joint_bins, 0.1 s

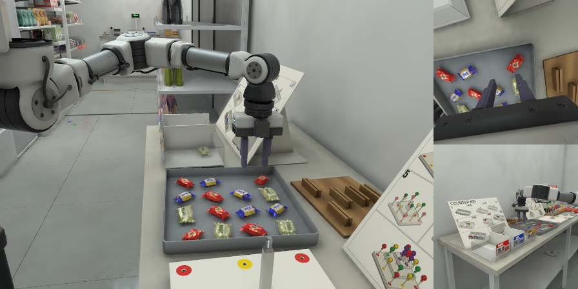R joints -46 100 91 107 80 87 46, 713 -70 922, -1 1 -100, 95 -30 -1, 41. Torso joints 619. Base. Camera 274 -707 1247, 44 83 -35, 89 -46 2

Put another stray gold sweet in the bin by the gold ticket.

137 127 130 124 129 127 123 95 128 128 128 128
